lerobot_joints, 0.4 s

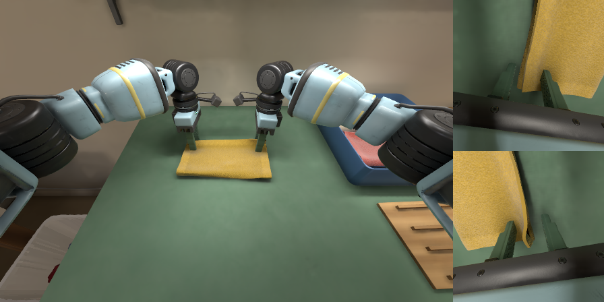R joints 117 17 -83 64 91 -94 -38, 610 -104 19, -13 8 -99, 99 -8 -14, 40. L joints 120 15 -89 59 96 -93 -50, 618 105 18, -15 -5 -99, -99 8 15, 40. Torso joints 315. Base. Head 0 48. Camera 221 0 414, 67 0 -74, 0 -100 0
{"right_j1.pos": 117.1, "right_j2.pos": 17.2, "right_j3.pos": -83.2, "right_j4.pos": 64.0, "right_j5.pos": 91.3, "right_j6.pos": -94.1, "right_j7.pos": -38.1, "right_grip.pos": 36, "left_j1.pos": 120.2, "left_j2.pos": 14.9, "left_j3.pos": -89.2, "left_j4.pos": 58.9, "left_j5.pos": 96.0, "left_j6.pos": -92.8, "left_j7.pos": -50.1, "left_grip.pos": 36, "t1.pos": 314.8, "forward.pos": 0.0, "left.pos": 0.0, "turn_left.pos": 0.0, "pan.pos": 0.0, "tilt.pos": 47.9}

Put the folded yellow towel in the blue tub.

{"right_j1.pos": 116.8, "right_j2.pos": 17.8, "right_j3.pos": -83.1, "right_j4.pos": 65.3, "right_j5.pos": 91.3, "right_j6.pos": -94.1, "right_j7.pos": -37.4, "right_grip.pos": 29, "left_j1.pos": 120.0, "left_j2.pos": 15.4, "left_j3.pos": -89.2, "left_j4.pos": 60.3, "left_j5.pos": 95.9, "left_j6.pos": -92.7, "left_j7.pos": -49.3, "left_grip.pos": 29, "t1.pos": 314.6, "forward.pos": 0.0, "left.pos": 0.0, "turn_left.pos": 0.0, "pan.pos": 0.0, "tilt.pos": 47.9}
